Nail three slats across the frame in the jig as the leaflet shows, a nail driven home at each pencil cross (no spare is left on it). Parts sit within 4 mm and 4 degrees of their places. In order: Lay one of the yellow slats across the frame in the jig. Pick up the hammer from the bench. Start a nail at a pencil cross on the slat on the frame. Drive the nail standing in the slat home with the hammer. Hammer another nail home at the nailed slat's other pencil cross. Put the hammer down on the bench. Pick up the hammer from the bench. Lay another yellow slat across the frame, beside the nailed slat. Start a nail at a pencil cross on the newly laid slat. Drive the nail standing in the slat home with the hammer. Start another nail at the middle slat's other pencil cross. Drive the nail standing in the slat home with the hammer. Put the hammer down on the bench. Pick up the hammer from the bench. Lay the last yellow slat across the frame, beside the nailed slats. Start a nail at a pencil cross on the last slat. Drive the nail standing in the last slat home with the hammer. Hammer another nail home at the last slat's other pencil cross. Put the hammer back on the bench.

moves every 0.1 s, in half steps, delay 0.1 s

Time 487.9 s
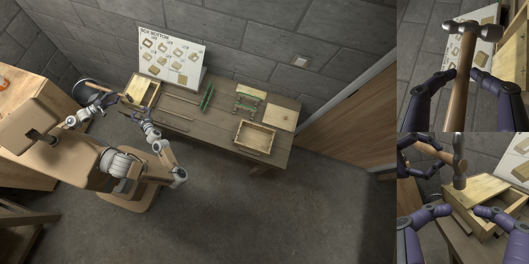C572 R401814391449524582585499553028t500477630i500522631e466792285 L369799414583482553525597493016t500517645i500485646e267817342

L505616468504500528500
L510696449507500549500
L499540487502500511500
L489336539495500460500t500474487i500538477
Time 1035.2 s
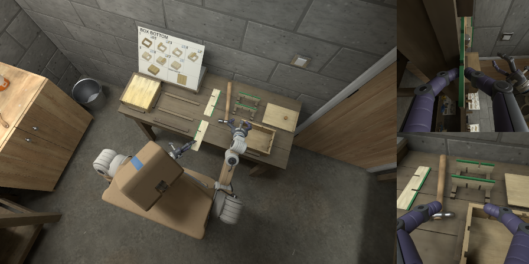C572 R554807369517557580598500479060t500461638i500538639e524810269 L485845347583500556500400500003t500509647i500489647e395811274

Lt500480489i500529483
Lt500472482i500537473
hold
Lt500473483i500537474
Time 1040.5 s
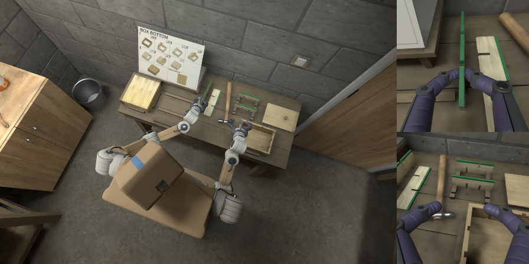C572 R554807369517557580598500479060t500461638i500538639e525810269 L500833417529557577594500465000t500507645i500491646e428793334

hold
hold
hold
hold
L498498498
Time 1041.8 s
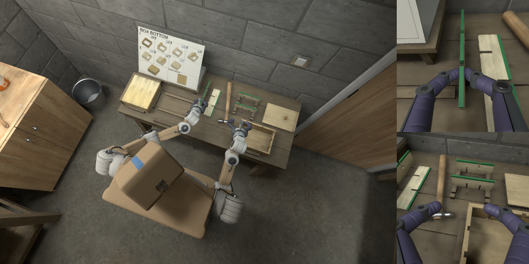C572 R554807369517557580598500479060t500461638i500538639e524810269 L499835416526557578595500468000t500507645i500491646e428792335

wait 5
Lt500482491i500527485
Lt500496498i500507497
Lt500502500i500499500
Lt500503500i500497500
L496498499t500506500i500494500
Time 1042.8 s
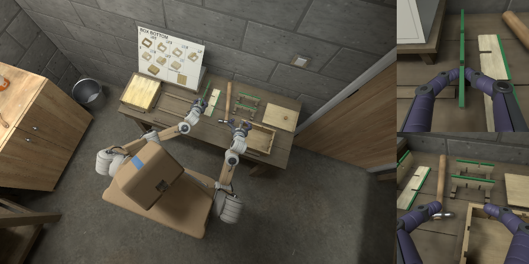C572 R554807369517557580598500479060t500461638i500538639e525810269 L499835416526558578595500468002t500509646i500490646e428793335

Lt500516500i500484500
Li500486500
L498496498t500509500i500491500
hold
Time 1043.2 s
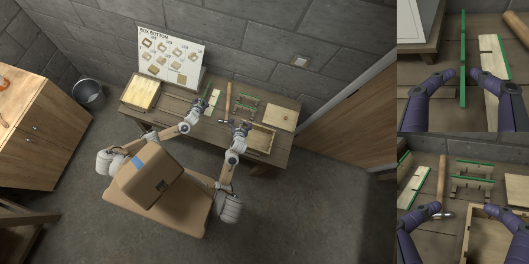C572 R554807369517557580598500479060t500461638i500538639e525810269 L499835416526558578595500468027t500522646i500479647e428793335

hold
hold
hold
hold
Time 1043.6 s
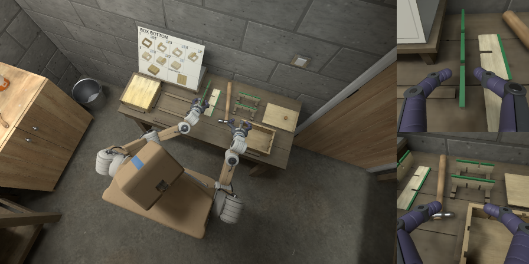C572 R554807369517557580598500479060t500461638i500538639e525810269 L499835416526558578595500468032t500525646i500476646e428793335

L498496498e492490517
Le483484531
Le481480537
Le484480535
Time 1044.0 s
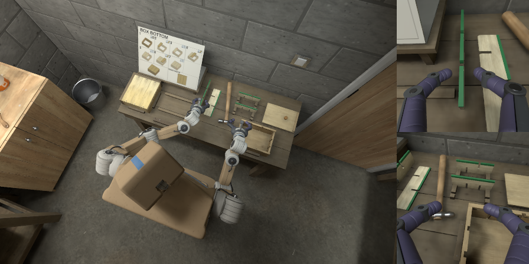C572 R554807369517557580598500479060t500461638i500538639e524810269 L499835416526557578595500468032t500525646i500476646e426791338

L499494496t500505500i500495500e487478532
L494480482t500517500i500484500
L487464466t500516500
L486460456i500488500
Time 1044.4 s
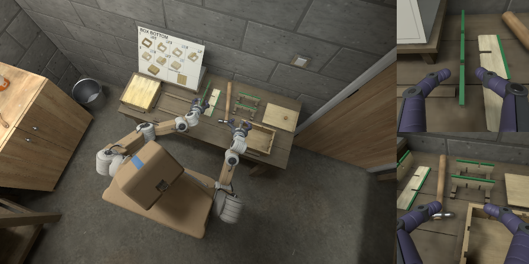C572 R554807369517557580598500479060t500461638i500538639e524810269 L499833415526557578595500469042t500530646i500471647e422788345

L489460450
L498472436493502503500
L508488420485502505500
L519508418480502508500
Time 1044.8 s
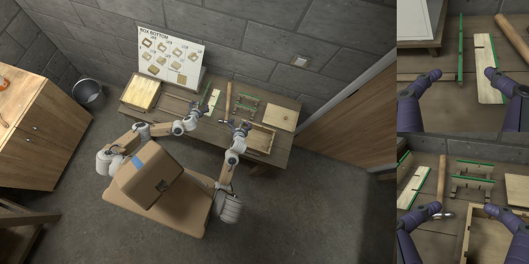C572 R554807369517557580598500479060t500461638i500538639e524810269 L497826404526559576595500468064t500541646i500460647e416789346

L529524429478504507500
L538542470480504508500
L542556512484502507500
L532548522
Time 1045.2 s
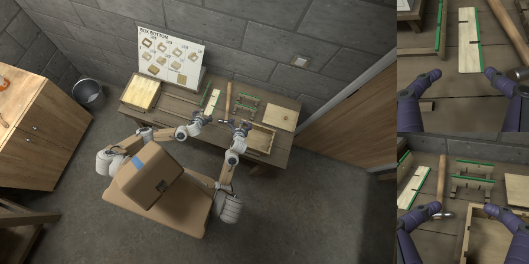C572 R554807369517557580598500479060t500461638i500538639e524810269 L503832391524571566594500465065t500541646i500460647e423793339

L515526516496502499500
L506512512e510492502
L504510511
L501510513
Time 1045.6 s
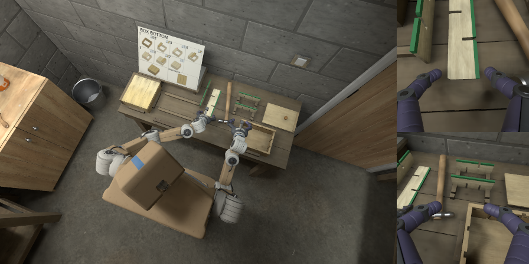C572 R554807369517557580598500479060t500461638i500538639e525810269 L508840394524574562593500464065t500541646i500460647e430791336

L502510511
L501506506
hold
hold
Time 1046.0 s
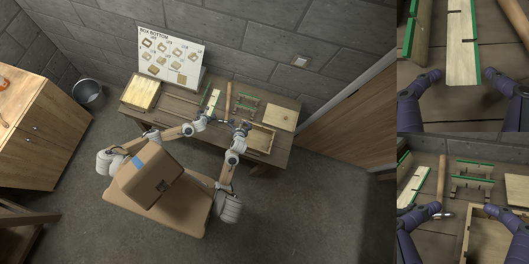C572 R554807369517557580598500479060t500461638i500538639e525810269 L509842397524574562593500464065t500541646i500459646e432790336

hold
Lt500489500i500511500
Lt500496500i500505500
Lt500494499i500511499
Lt500493499i500514498
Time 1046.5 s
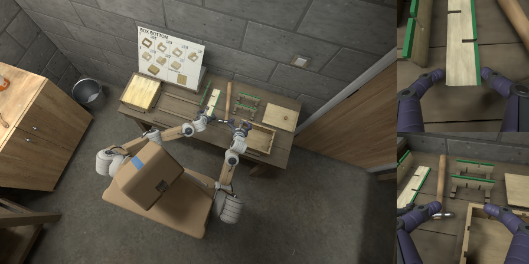C572 R554807369517557580598500479060t500461638i500538639e524810269 L509842397524574563593500464055t500535646i500463647e432789336

Lt500492499
Li500508499
Lt500494499i500507499
Li500507499
Lt500494499i500508499
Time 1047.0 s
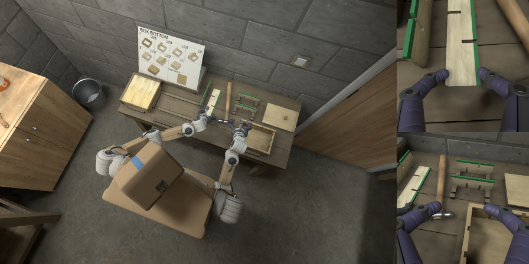C572 R554807369517557580598500479060t500461638i500538639e524810269 L509842397524574563593500464042t500530645i500471645e432790336

Li500509499
Lt500497500i500507499
Lt500500501i500504500
Lt500501501i500502500
L494500488t500503501i500501500
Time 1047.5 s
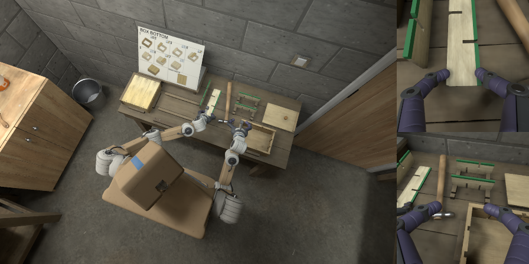C572 R554807369517557580598500479060t500461638i500538639e524810269 L509842397524574563593499464037t500526645i500472646e432790336

L488500471i500499500
L483500457
L480500452i500499500
L481500450
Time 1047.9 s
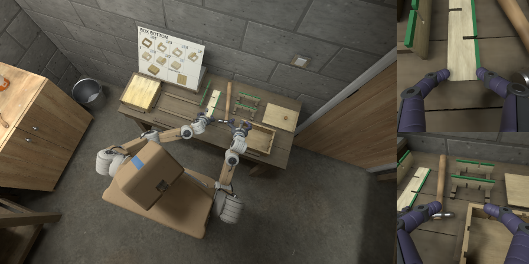C572 R554807369517557580598500479060t500461638i500538639e524810269 L507842392524574563593499464039t500528645i500472646e428792335

L481500450
L481500450t500502501i500498501
L483500451t500502500
L504496517500500500500
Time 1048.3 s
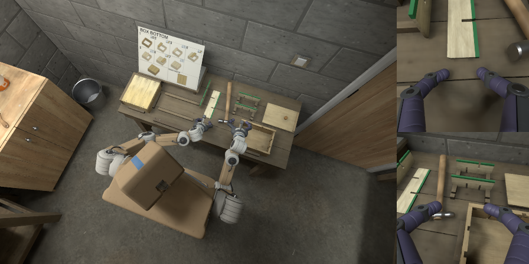C572 R554807369517557580598500479060t500461638i500538639e524810269 L503842381524574562593499464041t500529646i500472646e423796335

L512496538
hold
hold
hold
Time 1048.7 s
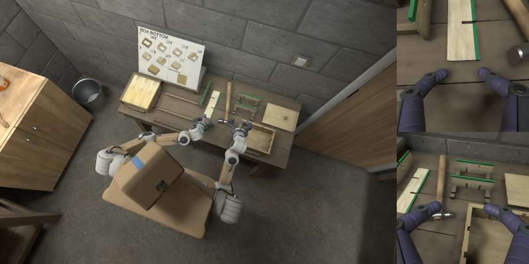C572 R554807369517557580598500479060t500461638i500538639e525810269 L504842384524574562593500464044t500531646i500470647e424796334

L501488504t500509500i500490499
L503482513500498500500
L506484520i500492500
L507490522
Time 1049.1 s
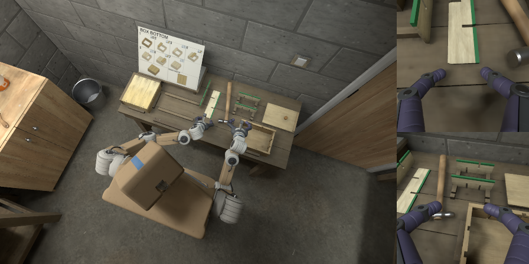C572 R554807369517557580598500479060t500461638i500538639e525810269 L505840385524574563594500465057t500537646i500464646e425795335

L509496525
L509498525
L509498525
L509498523
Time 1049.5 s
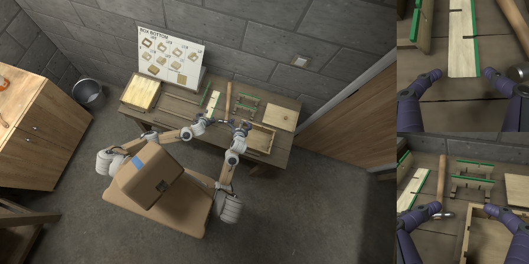C572 R554807369517557580598500479060t500461638i500538639e525810269 L507840391523574562594500465063t500540646i500460647e428793335

L506500518e513486507
L502504511e508488510
L501506506e507490506
L499506504e507492504
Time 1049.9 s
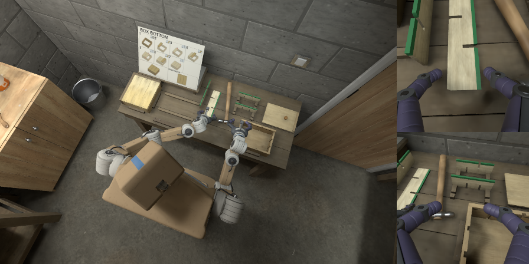C572 R554807369517557580598500479060t500461638i500538639e525810269 L509841395523574563594500465063t500540646i500460647e431790336

L500502502
hold
hold
hold
Lt500495500i500505500
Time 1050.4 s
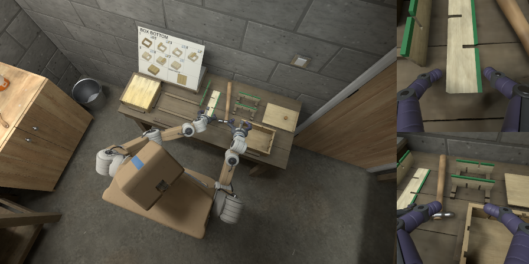C572 R554807369517557580598500479060t500461638i500538639e525810269 L509842396524574563594500465063t500540646i500460647e432789336

hold
Lt500495500i500505500
Lt500499500i500501500
Lt500498500i500504499
Lt500498500i500503500
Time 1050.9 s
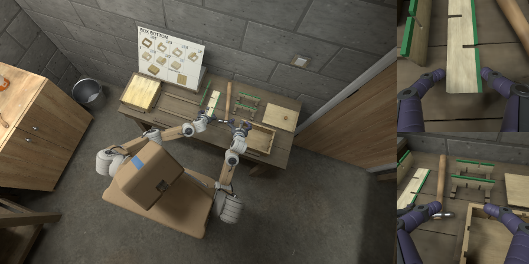C572 R554807369517557580598500479060t500461638i500538639e525810269 L509842396524574563594500465052t500534646i500466646e432789336

Li500504500
Lt500500501i500500501
Lt500498500i500503500
Li500503499
Lt500497499i500504499
hold
Li500502500
Lt500499500i500501500
hold
L495498495
L493498486
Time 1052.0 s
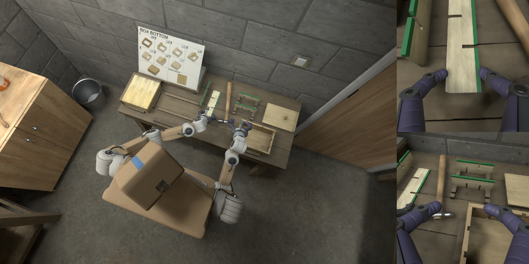C572 R554807369517557580598500479060t500461638i500538639e524810269 L509842396524574563594500465046t500532646i500470646e432789336

L489498477
L487498468
L484498461
L483500457
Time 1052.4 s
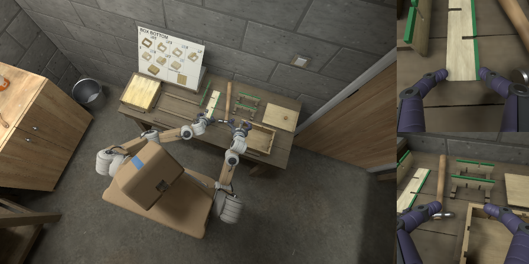C572 R554807369517557580598500479060t500461638i500538639e524810269 L507842391524574563594500465045t500532646i500470646e429792336

L483500459
L483498459t500501500i500498500
L485498460
L487496468
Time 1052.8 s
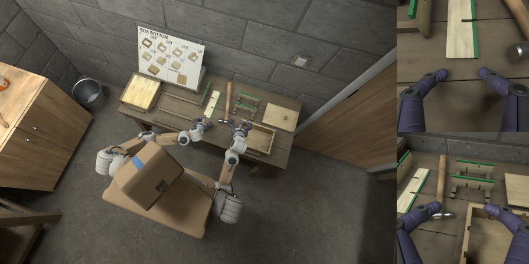C572 R554807369517557580598500479060t500461638i500538639e524810269 L504842382524574563594499465045t500532646i500469646e424795335

L491496484
L497498495
hold
hold
Ri500501501
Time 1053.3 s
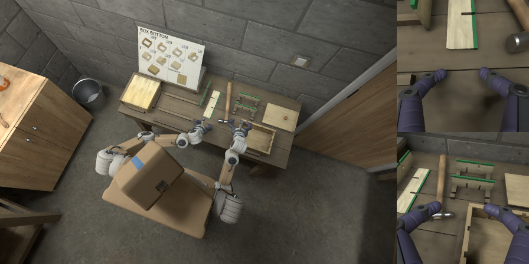C572 R554807369517557580598500479061t500461638i500538639e524810269 L503842379524574563594500465048t500532646i500468646e422796335

Rt500493504i500507504
Rt500481508i500519508
Rt500470508i500525508
Rt500474505i500528504
Rt500485501 Li500500501
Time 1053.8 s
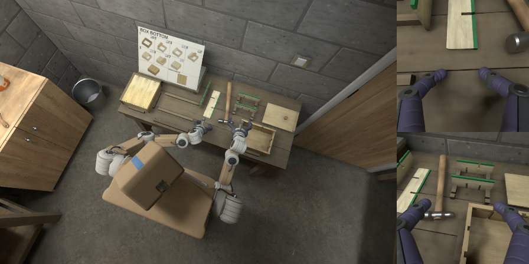C572 R554807369517557580598500479106t500437647i500560647e524810269 L503842379524574563594500465048t500532646i500468646e422796335

Rt500493499i500510499
Rt500496499
Rt500497499
Rt500507500i500495500 L497488497t500506500i500493500
